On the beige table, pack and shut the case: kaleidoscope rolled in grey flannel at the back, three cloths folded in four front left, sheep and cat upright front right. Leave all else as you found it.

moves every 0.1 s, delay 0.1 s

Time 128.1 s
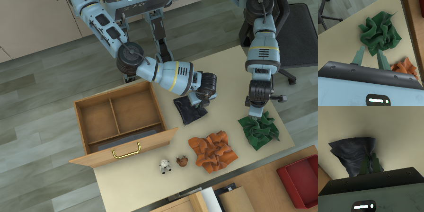C570 R548804360497600498594504535004e477732379 L606780343523597493469500405038e597716424

R497501498
hold
hold
R500501500500500500490
hold
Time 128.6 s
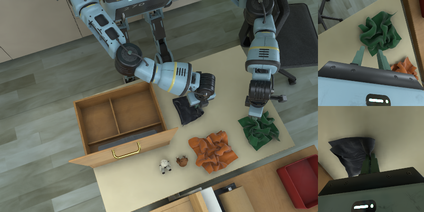C570 R547804359497600498594504535003e477732379 L606780343523597493469500405038e597716424

hold
hold
hold
R499493500
R499485499
R497476499
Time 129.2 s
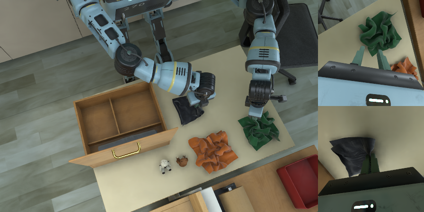C570 R547801359497600498594504535003e476731378 L606780343523597493469500405038e597716424

R494471499501500499500
R491469497
R487470496501500498500e482481487
R485470496e480480488
R485470496501500499500e481482490
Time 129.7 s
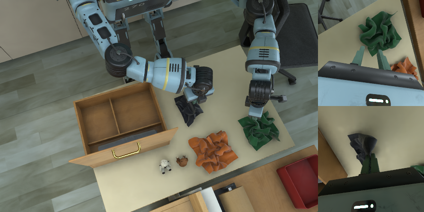C570 R542784358500600499594501535003e467721372 L606780343523597493469500405038e597716424

R485470497
R485471498
R485469498
R484470498500501500500
R484471498
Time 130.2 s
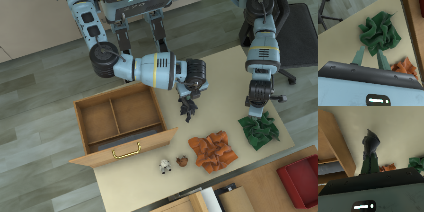C570 R533768356501600499594500534003e457712368 L606780343523597493469500405038e597716424

R485471499500502501500e486482498
R485471501e486480499
R485471501500502500500
R487477501501502500500
R490484501
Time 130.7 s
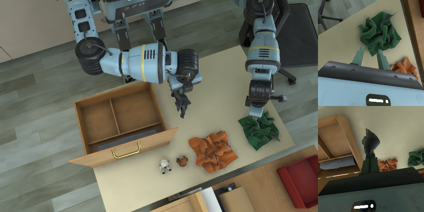C570 R525752356500600499595500531003e450704366 L606780343523597493469500405038e597716424

hold
R499498500
hold
hold
hold
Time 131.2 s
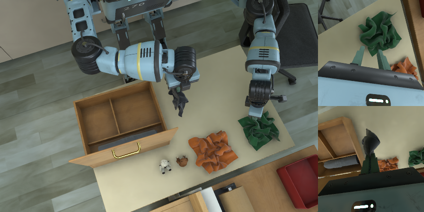C570 R524750356500600500595500531003e449703366 L606780343523597493469500405038e597716424

hold
hold
hold
hold
hold
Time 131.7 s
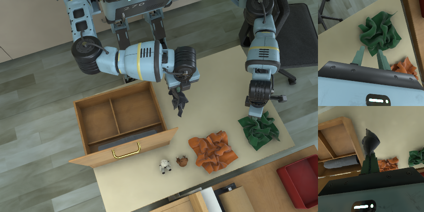C570 R524750356500600500595500531003e449703366 L606780343523597493469500405038e597716424

hold
hold
hold
hold
hold
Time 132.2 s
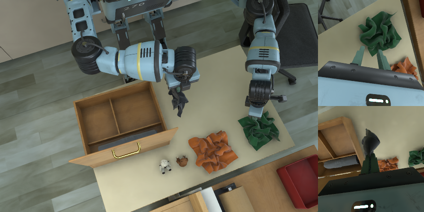C570 R524750356500600500595500531003e449703366 L606780343523597493469500405038e597716424

hold
hold
hold
hold
R494499500
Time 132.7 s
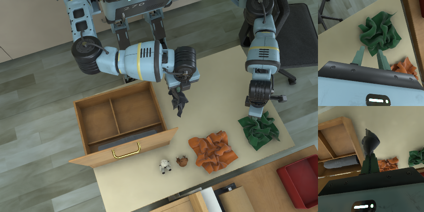C570 R524750356500600500595500531003e449703366 L606780343523597493469500405038e597716424

R486499499
R478499498
R473499497
R471499497
R471499498e471497497
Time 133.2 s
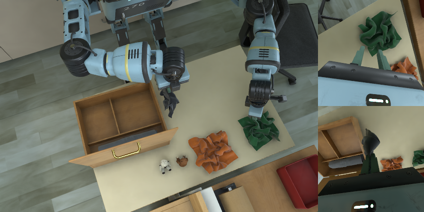C570 R512750355500600499595500531003e437704364 L606780343523597493469500405038e597716424

R471499498
R471499497
R470500496
R470501496
R470502497
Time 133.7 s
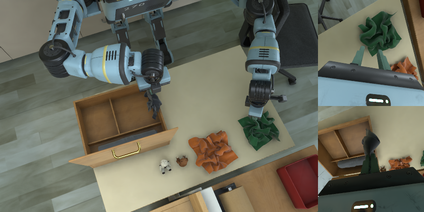C570 R496750353500600500595500531003e421704364 L606780343523597493469500405038e597716424

R470503497
R469505496e471502505
R470506496e472502506
R472508496e475504506
R474510496
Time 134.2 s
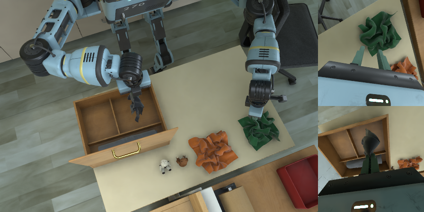C570 R479753351500600500595500531003e405706366 L606781343523597493469500405038e597716424

R476512496
R477516496
R479521496
R483525496
R490527497
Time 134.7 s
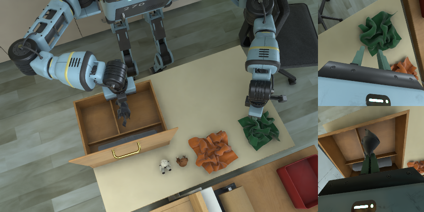C570 R468763349500600500595500531003e394712369 L606780343523597493469500405038e597716424

R496527498
R500528500e498510500
R502530501e501509499
R505530501e503510498
R508527501
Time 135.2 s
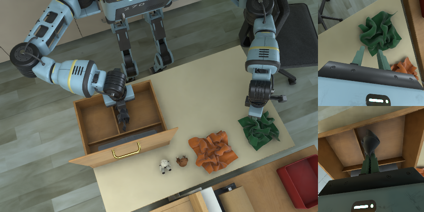C570 R467779349500600500595500531003e394718369 L606780343523597493469500405038e597716424

R511526503
R515525504
R517524505
R519523506
R520520506
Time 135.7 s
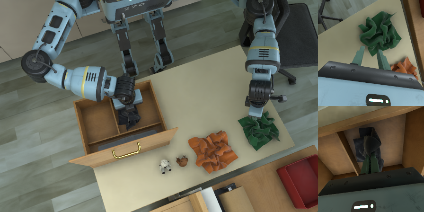C570 R476792351500600500595500531003e402725366 L606780343523597493469500405038e597716424

R521518506
R518514505
R513510504
R507504502
hold
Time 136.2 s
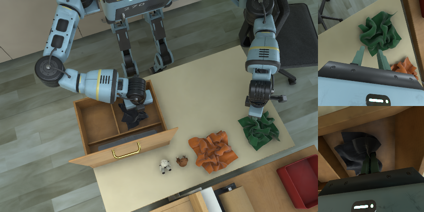C570 R484799354500600500595500531003e409729364 L606780343523597493469500405038e597716424

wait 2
R502500500
R505500500
R509499500e508497498
R510499500e509497498
R509499500e508498498
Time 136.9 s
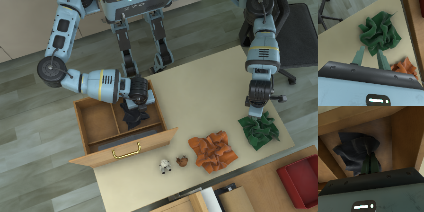C570 R486799354500600500595500531003e413728364 L606780343523597493469500405038e597716424

R507500500
R504499500
hold
R500500500
hold
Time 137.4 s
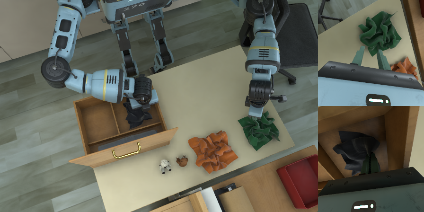C570 R489798354500600500595500531003e415728363 L606780343523597493469500405038e597716424

R500500500500501500511
hold
R501499500500500500515
R502498501
R503497501500500500505
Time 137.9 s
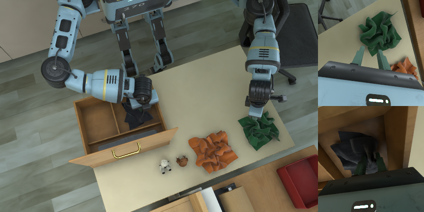C570 R489798354500600500595500530028e415728363 L606780343523597493469500405038e597716424

R503495501
R502493501
R501487501
R500481500
R498474499
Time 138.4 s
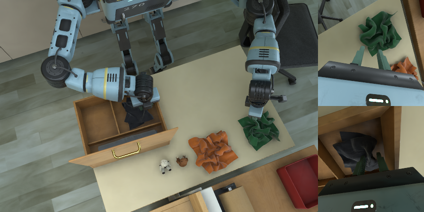C570 R490792354500600500595500530032e415726363 L606780343523597493469500405038e597716424

R496469499
R494469499
R494472499
R496484499500500500500
hold
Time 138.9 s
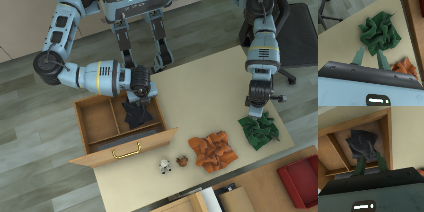C570 R488778354500600499595500530032e412719363 L606780343523597493469500405038e597716424

hold
hold
R494502496500500500495e496497501
R487504492500500500486
R481507488
R477511486500500500492
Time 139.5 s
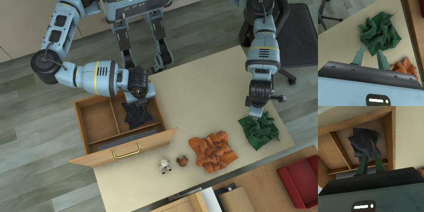C570 R484779351500600499595500530018e408719364 L606780343523597493469500405038e597716424

R475514484
R476516484500500500496
R477519485
R480522486500500500495
R485526489e491508504
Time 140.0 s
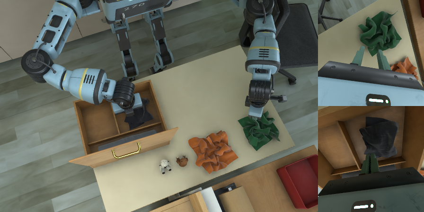C570 R471788343500600500595500530000e399724367 L606780343523597493469500405038e597716424

R491526493e497507502
R496523496
R499518499
R500513500
R500508500
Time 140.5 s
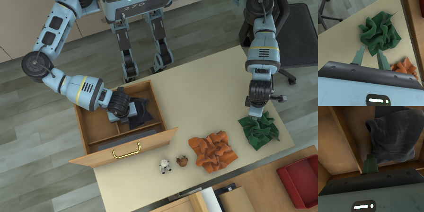C570 R468800340500600500595500530000e398728368 L606781343523597493469500405038e597716424

R500506500
R500504500
R500502500
hold
hold
R500501498
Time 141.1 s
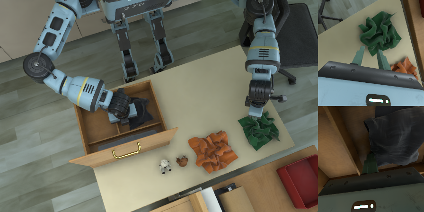C570 R468802340500600500595500530000e398729368 L606780343523597493469500405038e597716424

R500501495
R500501492
R500501491
R500501491
R501501491
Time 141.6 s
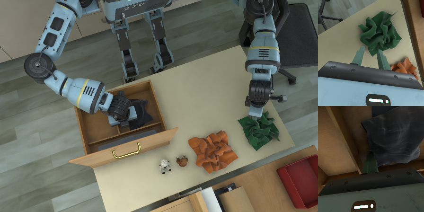C570 R468802336500600500595500530000e400729367 L606780343523597493469500405038e597716424

R502501491
R502501491
R501501493
R501501495
hold
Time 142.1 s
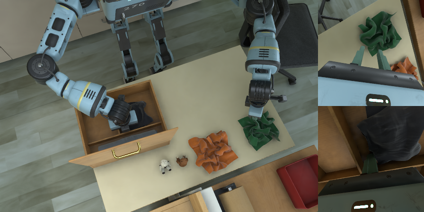C570 R468802333500600500595500530000e402730367 L606780343523597493469500405038e597716424

R501500499
R501496500
R501491500
R502482501
R505474504
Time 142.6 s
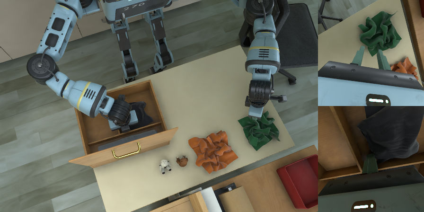C570 R469798333500600500595500530000e402728366 L606780343523597493469500405038e597716424

R511467510e504483497
R517463514e508481496
R523463519e511483496
R524469520e513486496
R516481513
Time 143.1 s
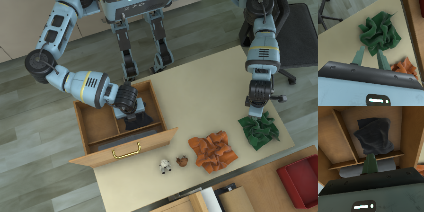C570 R479779341500600499595500530000e406719365 L606780343523597493469500405038e597716424

hold
hold
hold
L497504499501500501497
L494510497501500503496
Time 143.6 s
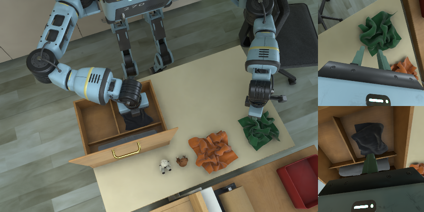C570 R480778342500600500595500530000e407718364 L605781343523597493469500405035e597717423

L490516496502500506500
L488520495502500507500
L489522496502500507500
L490522497502500506500
L493522498
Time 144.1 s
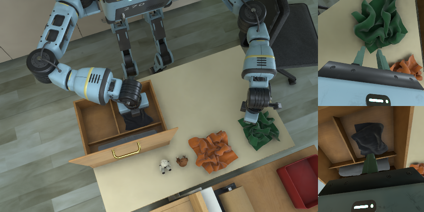C570 R480778342500600500595500530000e407718364 L600792341511599497469500405034e590725419

L495522498
L497519499e493508497
L500514500e496504498
L501509500
L500507500
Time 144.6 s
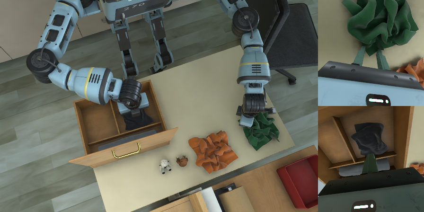C570 R480778342500600500595500530000e407719364 L599801341510599497469500405034e587729417

L500504499500500500497
L500503500500500500508
L500502500
hold
L500500500
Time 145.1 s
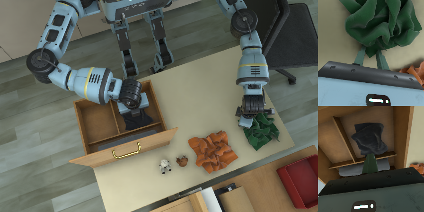C570 R480778342500600500595500530000e407718364 L598802340510599497469500405032e586730417

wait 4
L500501500500500500493
hold
L500501500
hold
L500501500500500500495
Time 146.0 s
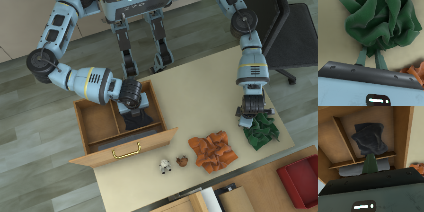C570 R480778342500600500595500530000e407718364 L598803340510599497469500405025e586730417

hold
hold
hold
L500501500500500500493
hold
hold
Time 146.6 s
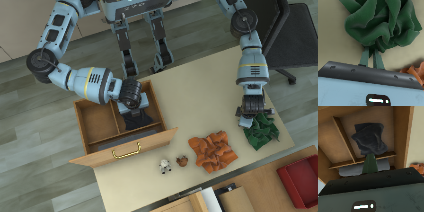C570 R480778342500600500595500530000e407718364 L598803340510599497469500405013e586730417

hold
L500501500500500500496
hold
L500501500500500500495
hold
hold
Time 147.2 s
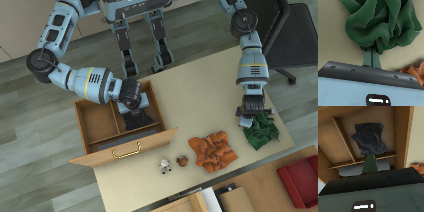C570 R480778342500600500595500530000e407718364 L598803340510599497469500405000e586730417

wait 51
L500497500
L500492500
L500486500
L499483500
L499482501
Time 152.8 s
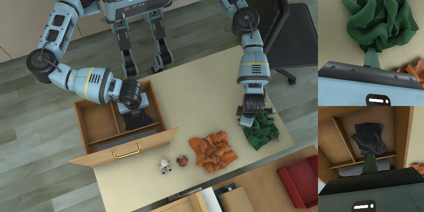C570 R480778342500600500595500530000e407718364 L598798341511599497469500405000e588727418

L498482502
L498485503
L498489503
hold
L500499501
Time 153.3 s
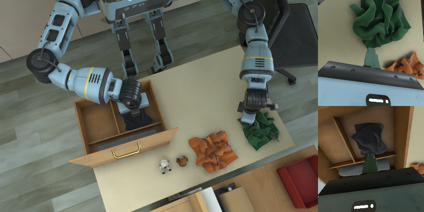C570 R480778342500600500595500530000e407718364 L597790342511599497469500405000e592723420

L500500500
hold
L500500499500500500518
L503503499500499501500
L505506498501498502536
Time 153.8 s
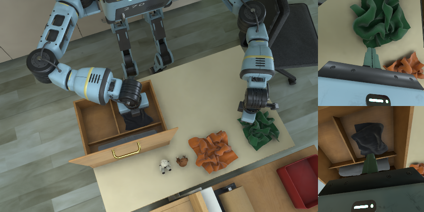C570 R480778342500600500595500530000e407718364 L598791341510599497470500405015e591723419

L505509498501497502500
L503511499501498502514
L501512500
L501513500
L501514500
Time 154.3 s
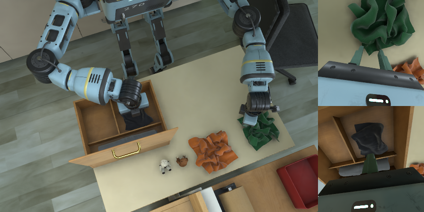C570 R480778342500600500595500530000e407718364 L600797341507600499472501404043e587728417

L500513500
L499511500
L500508499
L500506500
L500504500
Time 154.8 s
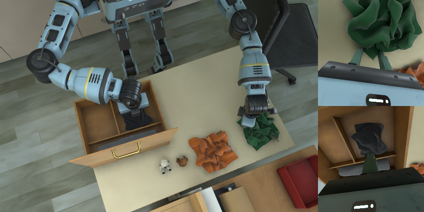C570 R480778342500600500595500530000e407718364 L600802341507600498472501404043e585731417

L500502500
L500501500
L500501500500500500494
hold
hold
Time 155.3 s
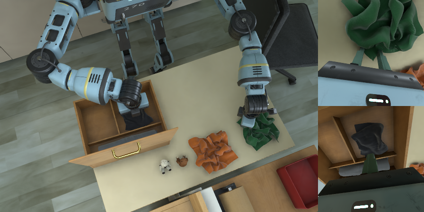C570 R480778342500600500595500530000e407718364 L600803341507600498472500404037e585732417

hold
L500501500500500500495
hold
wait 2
L500501501500500500495
hold
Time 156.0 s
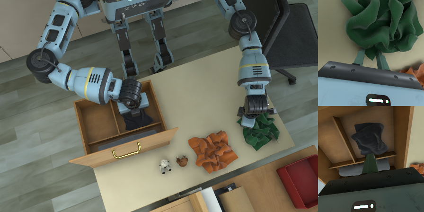C570 R480778342500600500595500530000e407718364 L599803341507600498472500404027e586732417

L501501500
hold
L500501500500500500495
hold
hold
